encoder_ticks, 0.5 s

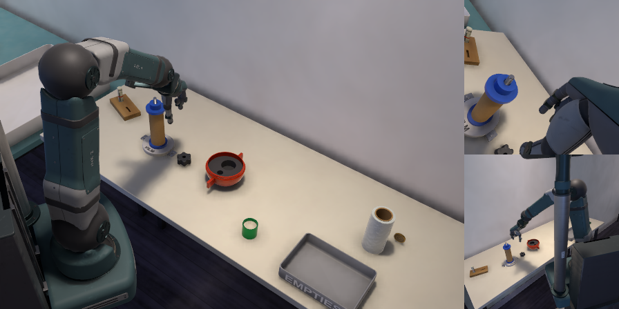R joints -44 4 122 16 0, 395 348 179, 0 0 -100, 71 70 0, 35, tips 15 13 124, 15 81 125, 6 44 74. Torso joints 608. Base. Camera 29 -733 1050, 34 66 -67, 91 -42 4
1543,2094,3441,2234,2045,35,15,13,124,15,81,125,6,44,74,608,0,0,2048

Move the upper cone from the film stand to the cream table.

1446,2150,3347,2276,2047,28,15,16,124,15,77,125,6,44,73,608,0,0,2048
